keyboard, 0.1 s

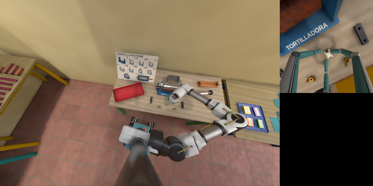R 323 1003 272, 3 100 -1, 34 -2 -94, 44, tips 0 -28 199, 25 14 199, -24 14 199. Base. Camera 1018, -1 93 36, 100 1 0

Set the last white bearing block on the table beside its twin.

> r7 w1 x1
